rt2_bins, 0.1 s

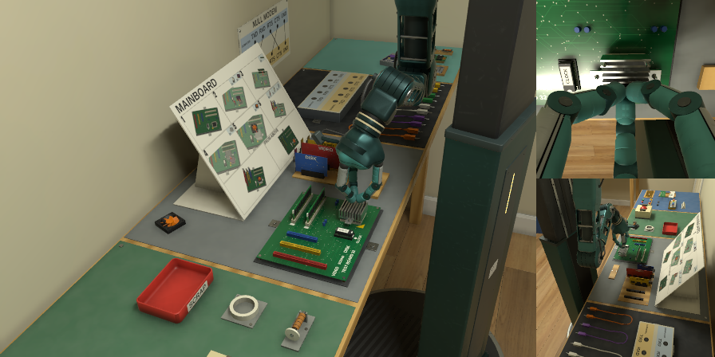R 77 202 72, 7 1 -100, -26 -97 -3, 2, tips 0 -9 153, 8 5 153, -8 5 153. Base. Camera -419 1000 723, 57 -62 -54, -76 -65 -7

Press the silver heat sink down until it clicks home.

0 129 128 125 127 132 128 255 128 136 121 117 122 118 139 122 117 128 128 128
